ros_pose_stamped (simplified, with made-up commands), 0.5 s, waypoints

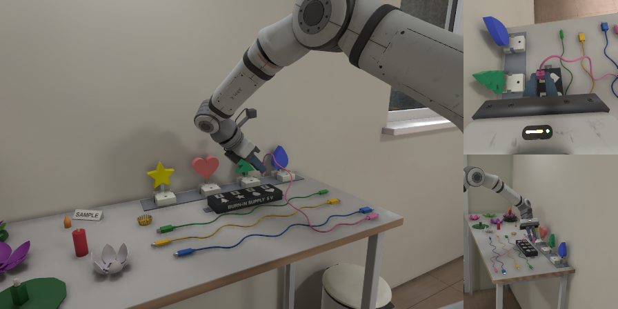R 705 121 93, 15 -67 -72, -99 -16 -5, 16. Camera -40 432 339, 93 -28 -25, -29 -96 -2
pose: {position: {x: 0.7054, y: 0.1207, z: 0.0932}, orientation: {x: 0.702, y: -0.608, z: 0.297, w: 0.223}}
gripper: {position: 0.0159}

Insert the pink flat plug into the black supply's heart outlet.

pose: {position: {x: 0.7079, y: 0.1182, z: 0.0747}, orientation: {x: 0.702, y: -0.605, z: 0.289, w: 0.242}}
gripper: {position: 0.0000}
